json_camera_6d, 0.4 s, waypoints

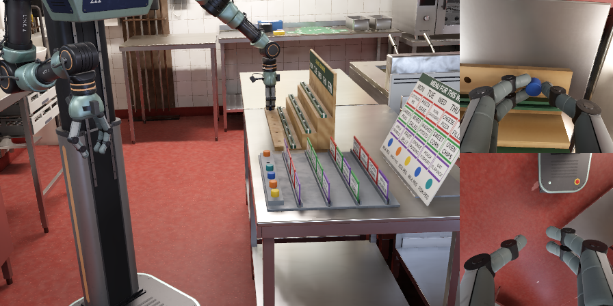R -351 -9 1287, 4 94 35, 65 -29 71, 26, tips 0 -22 146, 12 21 147, -12 21 147. L 169 -201 2126, 4 94 34, 0 -34 94, 13, tips 0 14 145, 12 -15 145, -12 -17 146. Base. Camera 594, -4 -94 -35
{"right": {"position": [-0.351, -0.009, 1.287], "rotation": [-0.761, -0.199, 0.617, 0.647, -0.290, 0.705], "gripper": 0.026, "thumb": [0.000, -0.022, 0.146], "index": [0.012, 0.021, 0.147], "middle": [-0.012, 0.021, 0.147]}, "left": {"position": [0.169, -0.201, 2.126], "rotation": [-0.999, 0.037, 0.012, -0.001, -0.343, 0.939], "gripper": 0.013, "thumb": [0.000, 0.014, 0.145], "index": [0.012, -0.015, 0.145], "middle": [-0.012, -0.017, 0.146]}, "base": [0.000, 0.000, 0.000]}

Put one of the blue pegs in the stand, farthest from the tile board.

{"right": {"position": [-0.351, -0.009, 1.287], "rotation": [-0.761, -0.199, 0.617, 0.647, -0.291, 0.705], "gripper": 0.026, "thumb": [0.000, -0.023, 0.146], "index": [0.012, 0.021, 0.146], "middle": [-0.012, 0.021, 0.146]}, "left": {"position": [0.169, -0.198, 2.126], "rotation": [-0.999, 0.037, 0.012, -0.001, -0.344, 0.939], "gripper": 0.000, "thumb": [0.000, 0.008, 0.143], "index": [0.012, -0.011, 0.144], "middle": [-0.012, -0.012, 0.145]}, "base": [0.000, 0.000, 0.000]}
